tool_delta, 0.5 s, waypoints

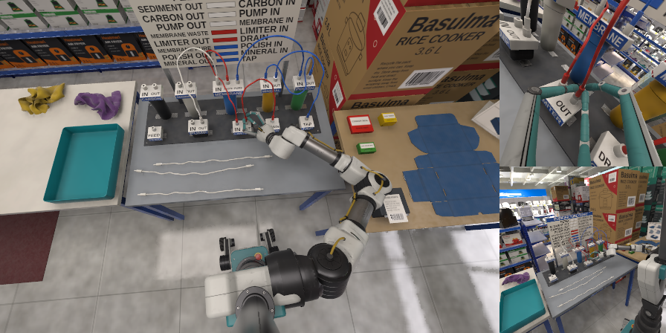R -16 884 596, -52 39 76, 83 3 55, 11, tips 0 -16 197, 13 5 199, 1 6 194. Base. Camera 1738, 0 93 36, 100 0 0

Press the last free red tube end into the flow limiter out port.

R514498494500508496506t500501501i502502500m489502504 B500500500
